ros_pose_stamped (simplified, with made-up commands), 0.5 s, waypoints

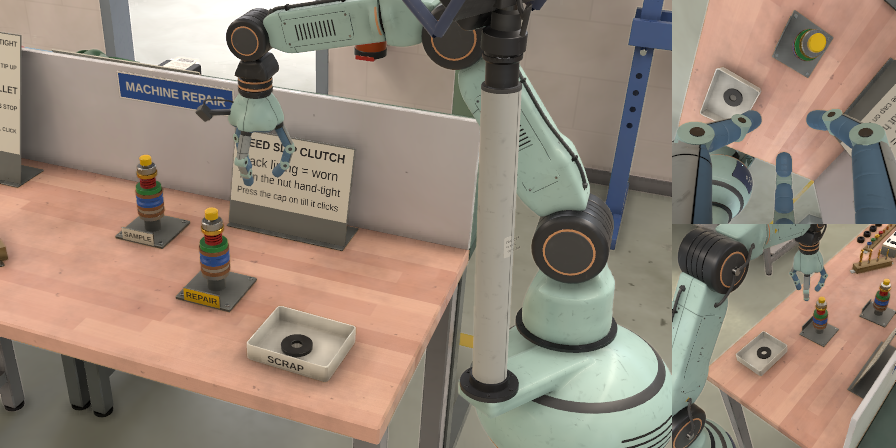R 435 337 287, 1 1 -100, 59 -81 -1, 52, tips 0 -34 146, 29 17 147, -29 17 146. Base. Camera -838 962 1000, 73 -46 -50, -52 -85 1
pose: {position: {x: 0.4353, y: 0.3371, z: 0.2866}, orientation: {x: -0.951, y: -0.309, z: -0.004, w: 0.005}}
gripper: {position: 0.0521}
thumb: {thumb_x: 0.0000, thumb_y: -0.0341, thumb_z: 0.1465}
index: {index_x: 0.0293, index_y: 0.0173, index_z: 0.1470}
middle: {middle_x: -0.0294, middle_y: 0.0170, middle_z: 0.1464}
base: {forward: 0.0000, left: 0.0000, turn_left: 0.000}

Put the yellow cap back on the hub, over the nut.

finished: true
